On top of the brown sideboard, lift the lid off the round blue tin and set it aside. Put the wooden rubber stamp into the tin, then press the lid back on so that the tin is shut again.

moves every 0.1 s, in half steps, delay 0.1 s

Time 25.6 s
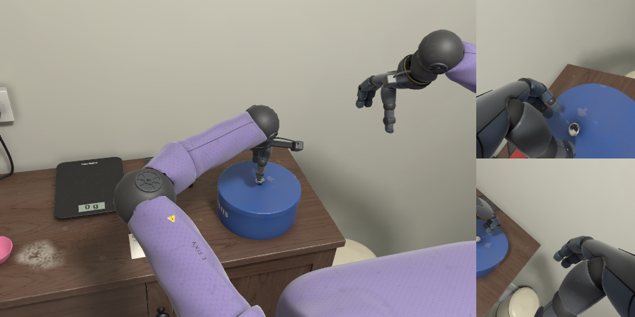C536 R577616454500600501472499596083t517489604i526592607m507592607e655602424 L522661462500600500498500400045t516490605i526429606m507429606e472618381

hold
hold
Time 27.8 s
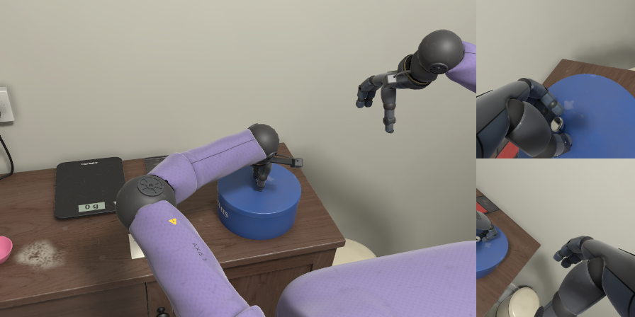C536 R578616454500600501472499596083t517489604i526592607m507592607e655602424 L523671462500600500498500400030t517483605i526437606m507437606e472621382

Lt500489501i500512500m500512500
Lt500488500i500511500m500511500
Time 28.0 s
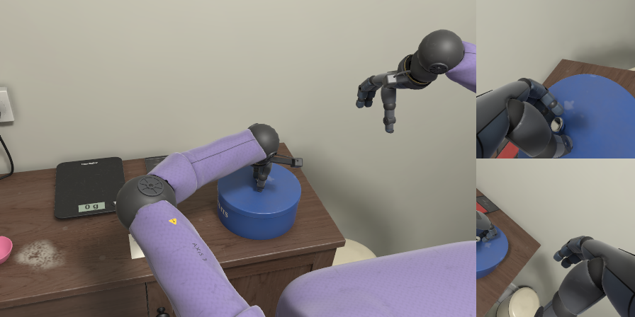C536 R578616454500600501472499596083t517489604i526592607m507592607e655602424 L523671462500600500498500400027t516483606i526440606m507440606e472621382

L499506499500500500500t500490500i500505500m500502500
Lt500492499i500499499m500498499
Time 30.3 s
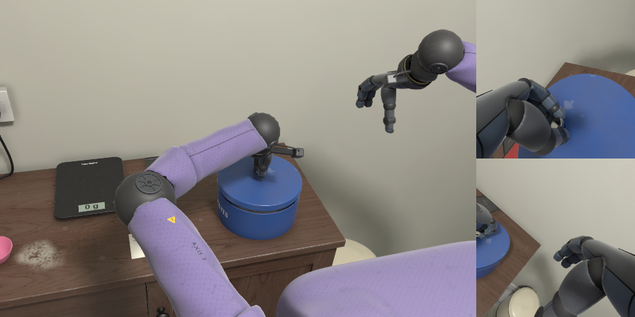C536 R578616454500600501472499596083t517489604i526592607m507592607e655602424 L521664461500600500498500400010t517473605i526447606m507447606e470619379

L429490462t502478491e449498450
L415494457e442502439
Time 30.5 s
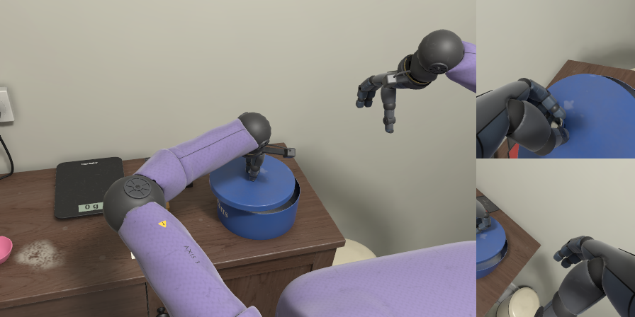C536 R578616454500600501472499596083t517489604i526592607m507592607e655602424 L514663458500600500498500400010t517473605i526447606m507447606e464618374

L409496454
L408500453
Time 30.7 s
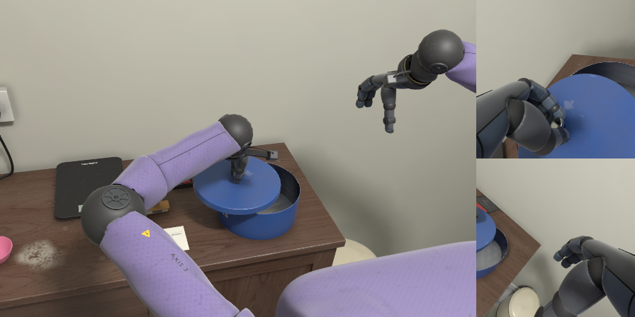C536 R577616454500600501472499596083t517489604i526592607m507592607e655602424 L504662453500600500498500400010t517473605i526447606m507447606e457619367

L408504453
L409504454
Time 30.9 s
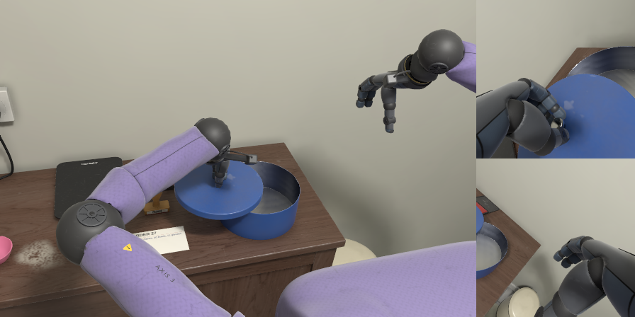C536 R577616454500600501472499596083t517489604i526592607m507592607e655602424 L494662448500600500498500400010t517473605i526447606m507447606e452621359

L409502454e465514432
L408502453e469514430
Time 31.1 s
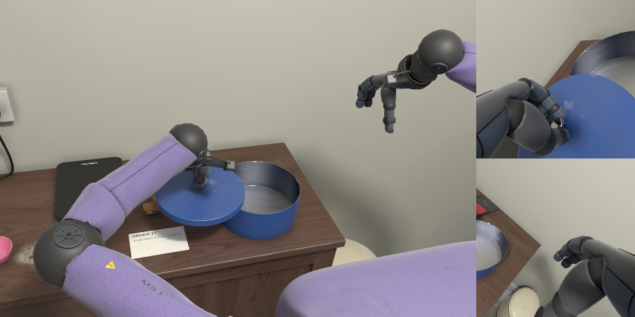C536 R577616454500600501472499596083t517489604i526592607m507592607e655602424 L481662442500600500498500400010t517473605i526447606m507447606e447623351

L408502453e475516436
L408504455e479516437
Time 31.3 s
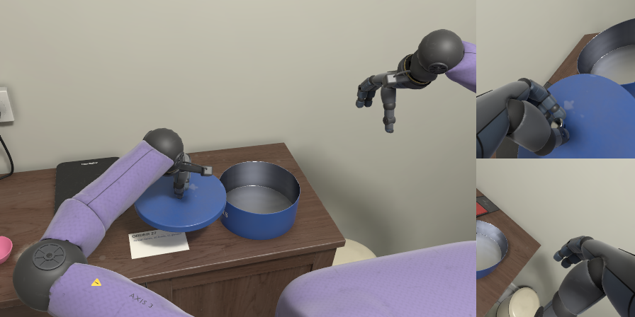C536 R577616454500600501472499596083t517489604i526592607m507592607e655602424 L473663438500600500498500400010t517473605i526447606m507447606e444625343

L409504454
L409510454
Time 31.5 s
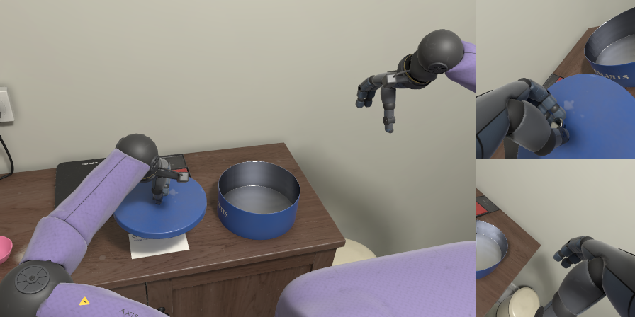C536 R577616454500600501472499596083t517489604i526592607m507592607e655602424 L460663432500600500498500400010t517473605i526447606m507447606e442627337

L413520458
L432542467
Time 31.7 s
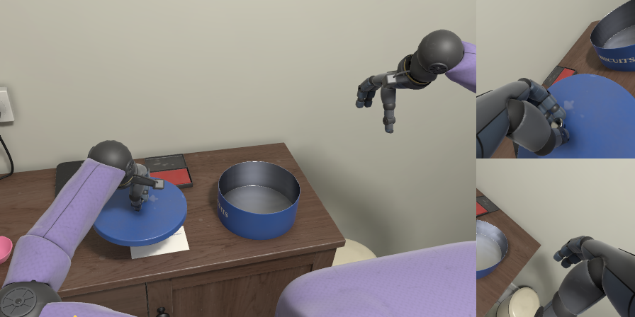C536 R577616454500600501472499596083t517489604i526592607m507592607e655602424 L453664428500600500498500400010t517473605i526447606m507447606e441630331

L454564476
L471576484
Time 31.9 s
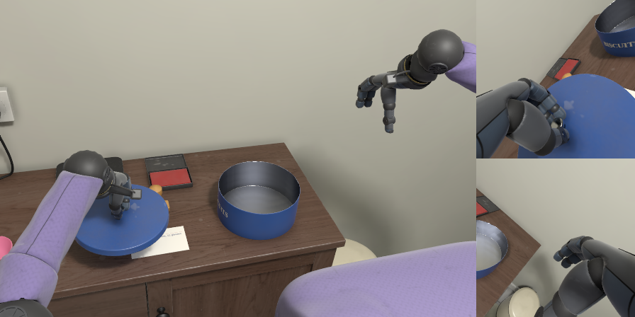C536 R577616454500600501472499596083t517489604i526592607m507592607e655602424 L446670425500600500498500400010t517473605i526447606m507447606e441632328

L485578489
L494564495
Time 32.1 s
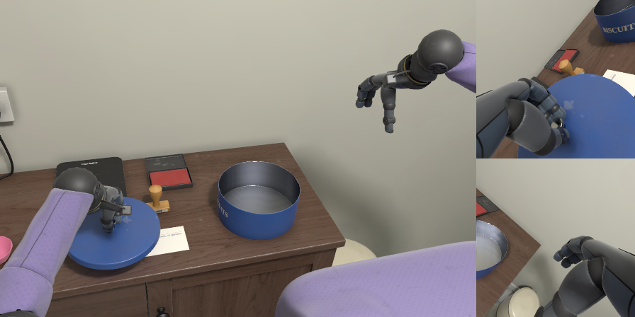C536 R577616454500600501472499596083t517489604i526592607m507592607e655602424 L443681424500600500498500400010t517473605i526447606m507447606e440635327

L497548497e500504503
L499534499
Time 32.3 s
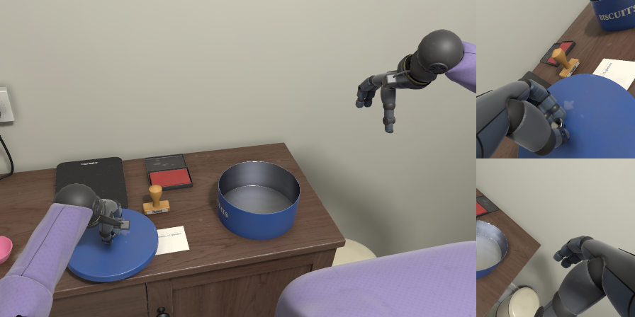C536 R577616454500600501472499596083t517489604i526592607m507592607e655602424 L442686424500600500498500400010t517473605i526447606m507447606e440636327

L501522499
L500514497
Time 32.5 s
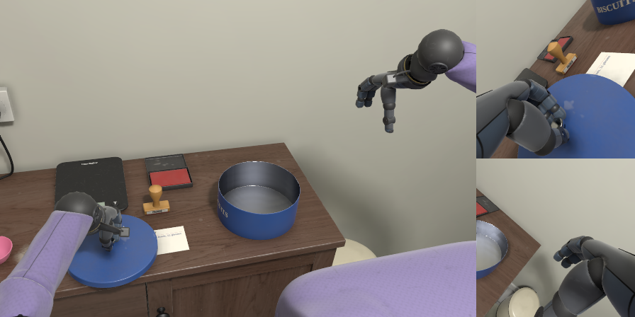C536 R577616454500600501472499596083t517489604i526592607m507592607e655602424 L442688424500600500498500400010t517473605i526447606m507447606e440636327

hold
hold
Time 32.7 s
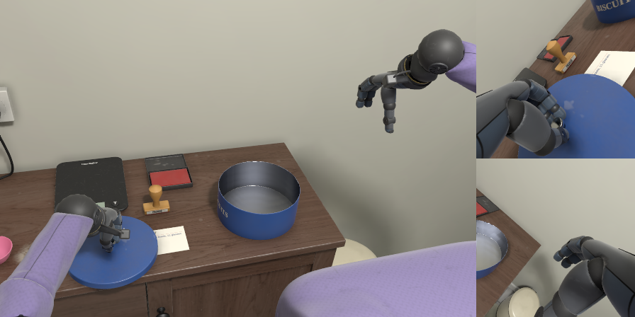C536 R577616454500600501472499596083t517489604i526592607m507592607e655602424 L442688424500600500498500400010t517473605i526447606m507447606e440636327

L501506496t500488497i500508497m500505499
L501502496t500499500i500499500m500499500
Lt500502500i500498500m500498500
L500500497t500504500i500496500m500496500
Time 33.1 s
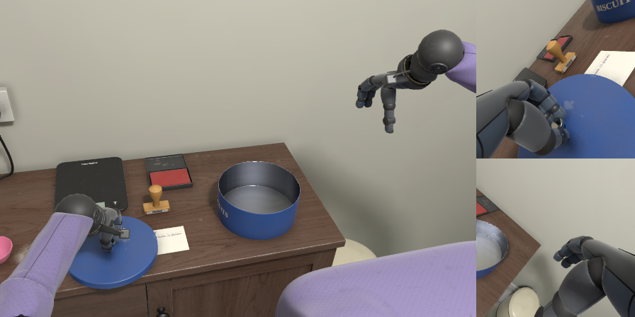C536 R577616454500600501472499596083t517489604i526592607m507592607e655602424 L442688424500600500498500400013t517474605i526446607m507446607e440636327

L501496499t500510500i500490500m500490500
L501490499t500524500i500476499m500480500
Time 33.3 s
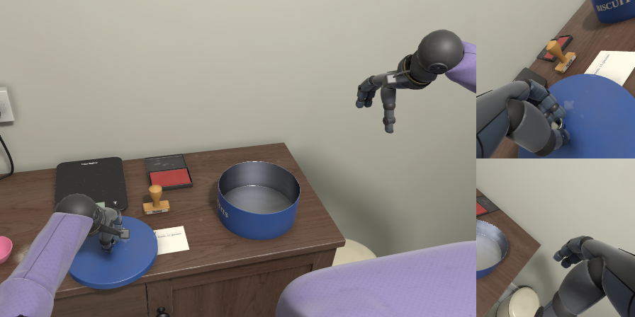C536 R577616454500600501472499596083t517489604i526592607m507592607e655602424 L442688424500600500498500400017t517476605i526444607m507444607e440636327

L503474500t500520499i500480499m500480499
L504458504t500512500i500489500m500489500
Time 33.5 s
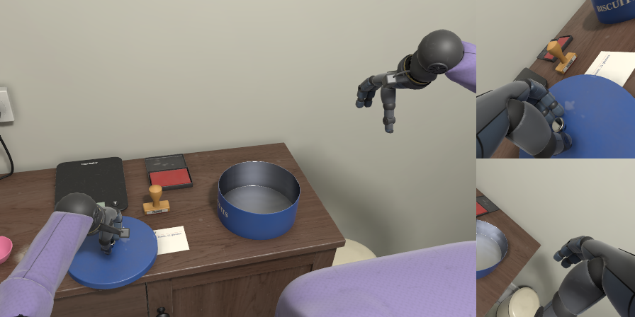C536 R577616454500600501472499596083t517489604i526592607m507592607e655602424 L442687424500600500498500400044t517489606i526430607m507430607e440635327

L514446521t500503500i500497500m500497500
L524440542
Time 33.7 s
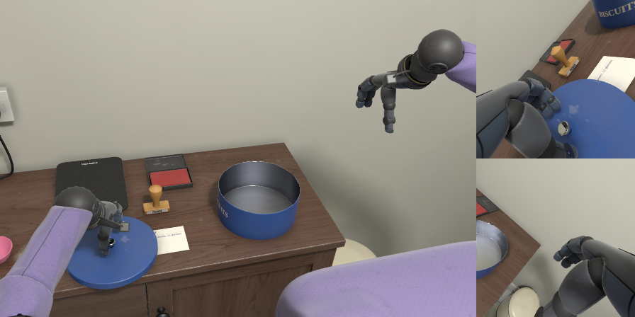C536 R577616454500600501472499596083t517489604i526592607m507592607e655602424 L443681425500600500498500400057t517496605i526424606m507424606e441634329

L536444561t500499500
L542458572e517470576
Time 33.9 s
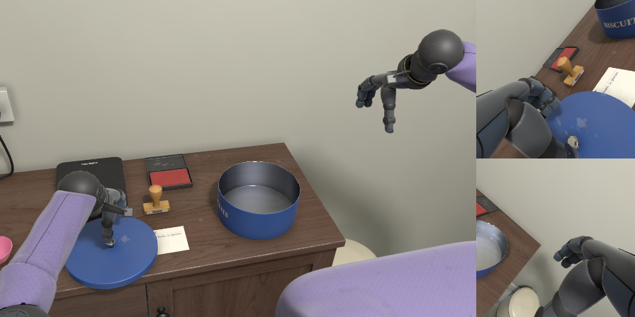C536 R577616454500600501472499596083t517489604i526592607m507592607e655602424 L446675430500600500498500400057t517496606i526424607m507424607e442632335

L546470580
L546482583
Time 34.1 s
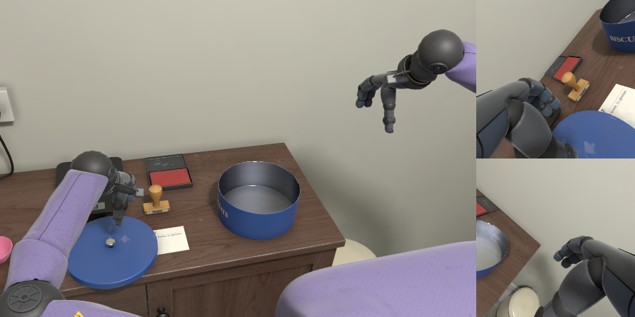C536 R577616454500600501472499596083t517489604i526592607m507592607e655602424 L452670441500600500498500400056t517496606i526424607m507424607e444628344

L544496579
L539504569
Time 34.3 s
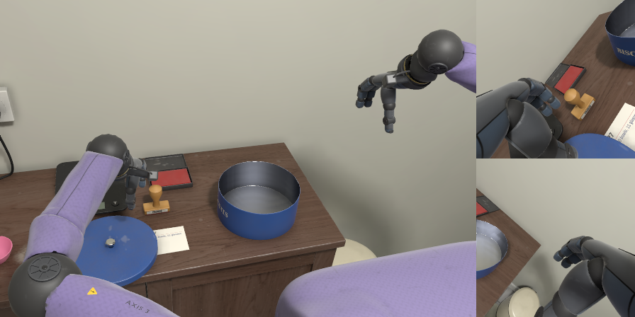C536 R577616454500600501472499596083t517489604i526592607m507592607e655602424 L457669450500600499498499400056t517496606i526424607m507424607e448627354

L529504551
L520504532
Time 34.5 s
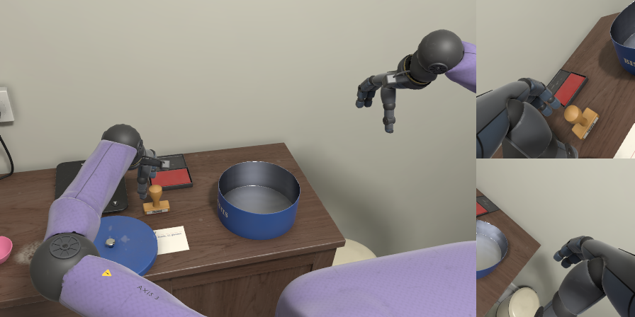C536 R577616454500600501472499596083t517489604i526592607m507592607e655602424 L460670455500600499498499400056t517496606i526424607m507424607e451627360

L510502515
hold
